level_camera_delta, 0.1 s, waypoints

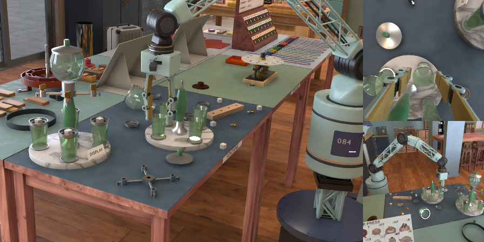R -51 631 1694, 0 100 0, -89 0 45, 71. Camera 738, 2 36 93, 100 -5 0

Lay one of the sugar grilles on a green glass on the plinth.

R500460511499499501500
